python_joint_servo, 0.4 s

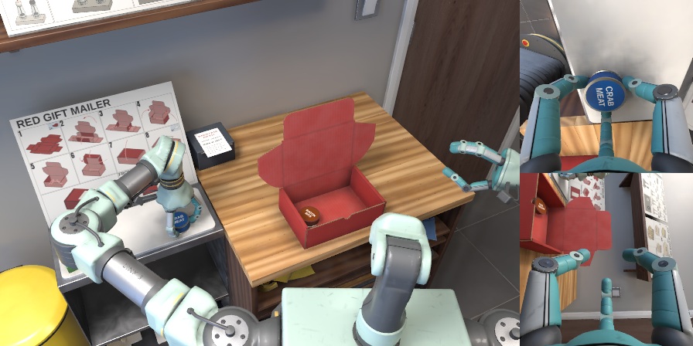R joints 95 83 -91 111 -14 42 118, 478 -256 277, 43 90 0, 48 -23 85, 56, tips 0 -36 146, 31 18 146, -32 19 146. L joints 96 61 -96 95 -122 107 49, 497 392 25, 0 0 -100, 65 76 0, 52, tips 0 34 147, 32 -19 146, -26 -15 146. Torso joints 287. Base. Camera -313 160 981, 72 2 -69, 1 -100 -1
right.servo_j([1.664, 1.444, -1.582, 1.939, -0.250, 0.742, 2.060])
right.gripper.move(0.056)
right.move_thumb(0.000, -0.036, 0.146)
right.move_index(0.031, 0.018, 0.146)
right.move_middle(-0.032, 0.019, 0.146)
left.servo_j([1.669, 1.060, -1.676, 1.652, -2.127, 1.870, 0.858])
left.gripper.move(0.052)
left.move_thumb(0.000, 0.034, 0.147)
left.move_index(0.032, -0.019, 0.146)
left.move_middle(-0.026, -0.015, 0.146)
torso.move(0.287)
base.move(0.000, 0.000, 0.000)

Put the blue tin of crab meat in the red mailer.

right.servo_j([1.664, 1.445, -1.582, 1.939, -0.249, 0.742, 2.059])
right.gripper.move(0.055)
right.move_thumb(0.000, -0.035, 0.146)
right.move_middle(-0.032, 0.018, 0.146)
left.servo_j([1.761, 1.054, -1.683, 1.642, -2.125, 1.969, 0.805])
left.gripper.move(0.037)
left.move_thumb(0.000, 0.020, 0.143)
left.move_index(0.015, -0.006, 0.140)
left.move_middle(-0.013, -0.008, 0.141)
